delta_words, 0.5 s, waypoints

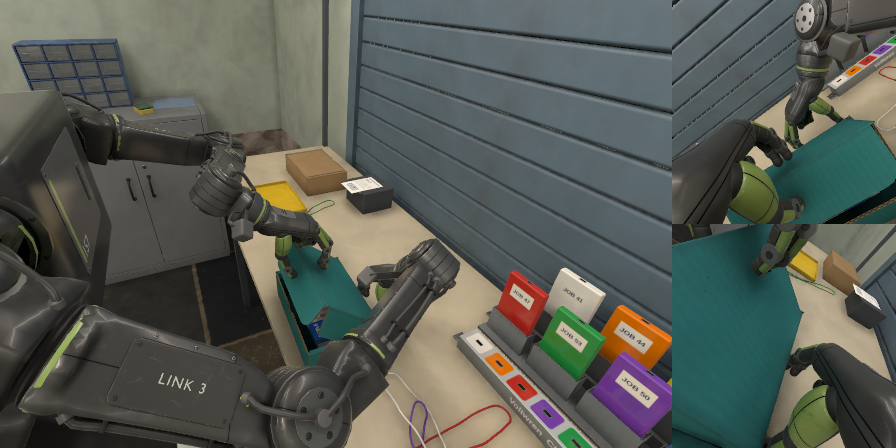R 87 542 514, -11 99 -4, -33 0 94, 89, tips 15 -5 124, 23 99 125, 6 98 125, -10 40 66, -22 40 60. L -44 436 520, 20 98 0, -91 18 -36, 43, tips 15 -17 125, 23 -74 125, 7 -74 125, -10 -40 66, -22 -39 60. Base. Camera 592, 1 55 84, 100 -2 0

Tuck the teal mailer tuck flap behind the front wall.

R right 0 tipaway 0 close 1t500501500i500499500m500500500r500500499l500500500 L left 5 down 34 near 1 tipaway 8 tipright 18 close 16t500495499m500501500r500500501l501500500 B500500500
